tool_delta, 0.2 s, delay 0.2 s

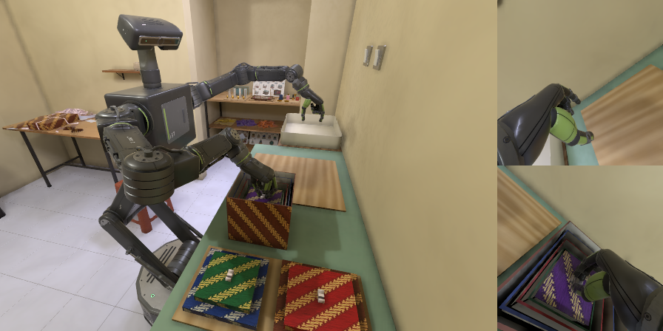R 51 443 623, 5 100 -4, 98 -6 -20, 9, tips 15 35 124, 24 60 125, 6 59 125, -10 40 58, -21 38 54. L 303 302 1037, 1 100 0, -97 1 25, 43, tips 15 -7 125, 15 -86 126, 6 -44 75, -10 -40 66, -21 -39 60. Base. Camera 581, 0 47 88, 100 0 0

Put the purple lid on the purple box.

R500499509502502500491t501515495i499493498m500492496r500500499l501500499 L500500500500500500499i500500500m500500500r500500500l500500500 B500500500
